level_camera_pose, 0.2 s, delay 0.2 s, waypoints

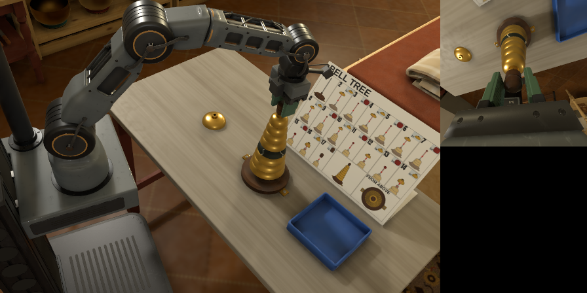R 221 702 786, 0 100 1, 48 1 -88, 36. Base. Camera 1734, 6 74 67, 100 -8 0
R555675446500600501548501412036 B500500500

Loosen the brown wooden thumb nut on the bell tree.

R555675446500600501588501452023
